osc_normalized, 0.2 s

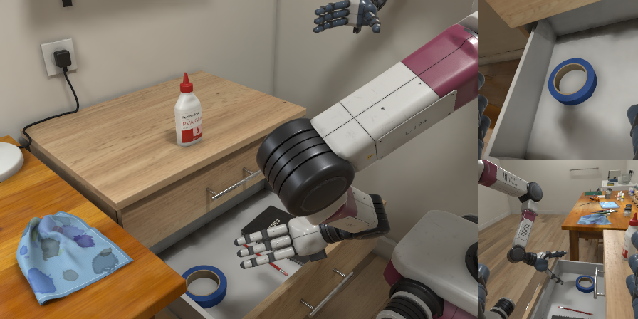R 563 -73 531, -26 96 -9, 96 27 1, 126, tips 0 -75 145, 23 74 147, 0 74 147, -23 74 147. L 433 380 166, 74 42 -52, 14 -86 -50, 126, tips 0 76 145, 23 -74 146, 0 -74 146, -23 -74 146. Camera -9 906 800, 59 -62 -52, -72 -70 0

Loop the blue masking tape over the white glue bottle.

[0.000, 0.000, 0.000, 0.000, 0.000, 0.000, -1.00, 0.000, 0.000, 0.000, 0.000, 0.000, 0.000, 0.000, 0.000, 0.000, 0.000, 0.000, 0.000, 0.140, 0.068, -0.127, -0.107, -0.067, 0.187, -1.00, 0.000, 0.000, 0.000, 0.000, 0.000, 0.000, 0.000, 0.000, 0.000, 0.000, 0.000, 0.000]
